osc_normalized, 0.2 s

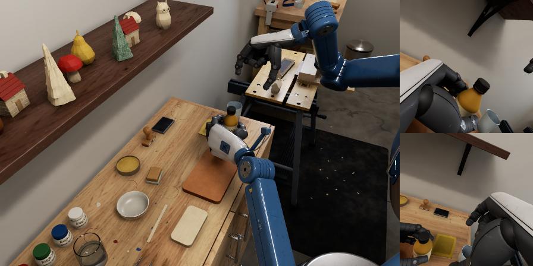R 628 -196 278, 19 22 -96, 97 -21 14, 63, tips 22 8 177, 21 123 178, 9 62 105, -14 57 94, -30 55 85. L 662 -106 126, 16 -94 -30, -99 -14 -10, 41, tips 22 -37 175, 30 -99 178, 5 -100 178, -18 -100 172, -39 -99 155. Camera 390 727 835, 32 -68 -66, -90 -43 0

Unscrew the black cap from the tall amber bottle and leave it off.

[-0.049, 0.053, -0.094, -0.171, 0.114, 0.088, 0.18, 0.000, 0.017, 0.000, 0.000, -0.016, 0.000, 0.000, 0.000, 0.000, 0.000, 0.000, 0.000, 0.000, 0.000, 0.000, -0.129, -0.180, -0.032, 0.003, -0.013, -0.113, 0.61, 0.000, 0.000, 0.000, 0.000, 0.000, 0.000, 0.000, 0.000, 0.000, 0.000, 0.000, 0.000, 0.000, 0.000, 0.000]
